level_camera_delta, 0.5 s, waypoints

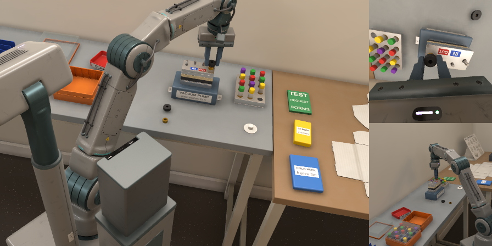R 163 780 1083, 0 100 -1, -100 0 -10, 25. Base. Camera 931, 6 70 71, 100 -9 0

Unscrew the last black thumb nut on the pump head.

R501500500500361502493 B500500499
